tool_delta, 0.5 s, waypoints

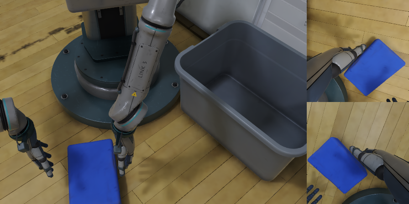R -262 825 449, 78 58 24, -54 81 -22, 23, tips 69 88 87, 31 122 108, 6 131 115, -20 123 109, -44 104 95. L -138 828 438, -76 65 -2, -64 -76 -7, 23, tips 69 -88 87, 31 -122 109, 6 -131 114, -20 -122 109, -44 -105 95. Camera 994, 0 79 61, 100 0 0

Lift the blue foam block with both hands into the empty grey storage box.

R506524537501500500501t499500500i500500500m500500500r500500500l500501500 L509466533502501500499t500501500i500500500m500500500r500500500
